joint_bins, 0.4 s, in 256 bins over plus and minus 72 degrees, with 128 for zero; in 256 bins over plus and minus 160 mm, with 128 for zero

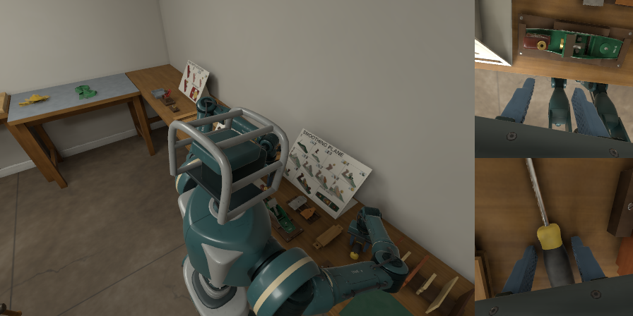R joints 77 23 -101 58 -98 72 -158, 580 -199 867, 4 -11 -99, 29 -95 11, 46. L joints 126 52 -121 128 -74 76 62, 349 200 1082, 0 0 -100, -10 -100 0, 50. Torso joints 469. Base. Camera -167 -328 1826, 43 63 -65, 83 -56 0

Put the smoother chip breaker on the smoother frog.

135 131 130 137 130 135 132 106 128 128 128 128 128 128 128 116 128 128 128 128
